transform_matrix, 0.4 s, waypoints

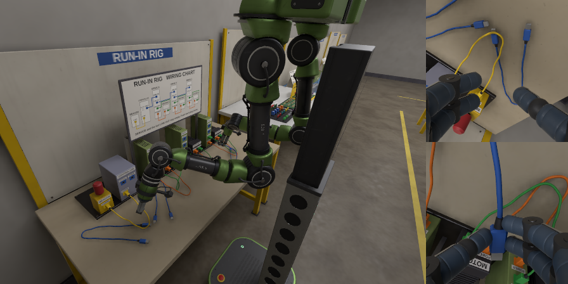R 453 -227 165, 34 6 -94, -54 83 -14, 9, tips 0 -13 145, 12 13 146, -12 14 148. L 345 450 243, 41 -8 -91, -41 87 -27, 30, tips 0 24 145, 12 -23 146, -12 -23 147. Base. Camera -174 769 843, 50 -71 -50, -80 -59 5
right matrix: -0.771 -0.542 0.336 0.453 -0.558 0.828 0.055 -0.227 -0.308 -0.145 -0.940 0.165; gripper: 0.009; thumb: 0.000 -0.013 0.145; index: 0.012 0.013 0.146; middle: -0.012 0.014 0.148
left matrix: -0.813 -0.411 0.412 0.345 -0.483 0.871 -0.084 0.450 -0.324 -0.268 -0.907 0.243; gripper: 0.030; thumb: 0.000 0.024 0.145; index: 0.012 -0.023 0.146; middle: -0.012 -0.023 0.147
base: 0.000 0.000 0.000

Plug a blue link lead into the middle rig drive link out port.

right matrix: -0.827 -0.541 0.151 0.470 -0.531 0.841 0.104 -0.199 -0.183 0.005 -0.983 0.147; gripper: 0.000; thumb: 0.000 0.004 0.137; index: 0.012 0.000 0.141; middle: -0.012 -0.002 0.141
left matrix: -0.813 -0.411 0.412 0.345 -0.483 0.871 -0.085 0.450 -0.324 -0.268 -0.907 0.243; gripper: 0.029; thumb: 0.000 0.023 0.145
